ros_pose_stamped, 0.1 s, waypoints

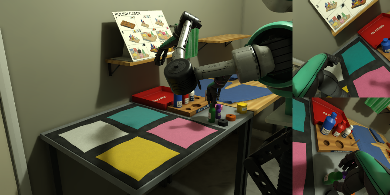R 425 -136 905, 0 0 -100, 76 -65 0, 39, tips 15 20 124, 21 75 126, 4 74 125, -12 74 122, -28 76 109. L 522 85 1136, 0 0 -100, -100 0 0, 96, tips 15 12 123, 21 -106 124, 4 -106 125, -12 -107 122, -28 -104 102. Base. Camera -217 1057 1365, 65 -70 -30, -74 -67 -3
right_pose: {position: {x: 0.4247, y: -0.1358, z: 0.9054}, orientation: {x: -0.910, y: -0.416, z: -0.001, w: 0.000}}
right_gripper: {position: 0.0387}
right_thumb: {thumb_x: 0.0151, thumb_y: 0.0204, thumb_z: 0.1244}
right_index: {index_x: 0.0206, index_y: 0.0746, index_z: 0.1258}
right_middle: {middle_x: 0.0038, middle_y: 0.0736, middle_z: 0.1254}
right_ring: {ring_x: -0.0124, ring_y: 0.0736, ring_z: 0.1220}
right_little: {little_x: -0.0278, little_y: 0.0756, little_z: 0.1090}
left_pose: {position: {x: 0.5221, y: 0.0850, z: 1.1362}, orientation: {x: -0.707, y: 0.707, z: -0.001, w: 0.001}}
left_gripper: {position: 0.0960}
left_thumb: {thumb_x: 0.0151, thumb_y: 0.0120, thumb_z: 0.1231}
left_index: {index_x: 0.0211, index_y: -0.1057, index_z: 0.1242}
left_middle: {middle_x: 0.0040, middle_y: -0.1062, middle_z: 0.1253}
left_ring: {ring_x: -0.0125, ring_y: -0.1069, ring_z: 0.1216}
left_little: {little_x: -0.0281, little_y: -0.1044, little_z: 0.1022}
base: {forward: 0.0000, left: 0.0000, turn_left: 0.000}

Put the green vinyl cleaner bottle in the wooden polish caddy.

right_pose: {position: {x: 0.4248, y: -0.1344, z: 0.8921}, orientation: {x: -0.909, y: -0.416, z: -0.001, w: 0.000}}
right_gripper: {position: 0.0311}
right_thumb: {thumb_x: 0.0152, thumb_y: 0.0266, thumb_z: 0.1232}
right_index: {index_x: 0.0206, index_y: 0.0689, index_z: 0.1246}
right_middle: {middle_x: 0.0038, middle_y: 0.0710, middle_z: 0.1242}
right_ring: {ring_x: -0.0125, ring_y: 0.0731, ring_z: 0.1220}
right_little: {little_x: -0.0278, little_y: 0.0750, little_z: 0.1090}
left_pose: {position: {x: 0.5214, y: 0.0846, z: 1.1368}, orientation: {x: -0.707, y: 0.707, z: 0.000, w: 0.000}}
base: {forward: 0.0003, left: -0.0004, turn_left: 0.001}
